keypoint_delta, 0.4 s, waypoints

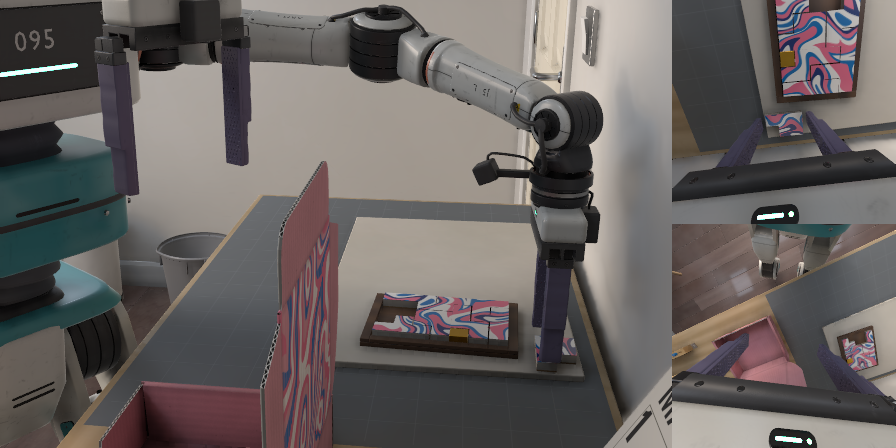R -148 210 806, 0 100 0, 64 0 77, 128. L 250 450 927, -1 100 0, 13 0 99, 81. Base. Camera 491, 0 32 95, 100 0 0

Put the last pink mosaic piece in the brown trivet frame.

R500500500 L501501499507499499498499500 B500500500
